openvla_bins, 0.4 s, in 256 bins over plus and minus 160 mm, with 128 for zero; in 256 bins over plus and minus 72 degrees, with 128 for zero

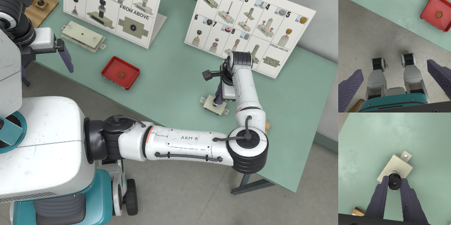R 188 -55 1055, -6 35 94, 2 -94 35, 23. L -364 -128 834, -6 35 94, 99 -11 10, 128. Base. Camera 1044, 6 -35 -94

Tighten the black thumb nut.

128 128 128 123 157 207 35 128 128 128 128 128 128 255 128 128 128
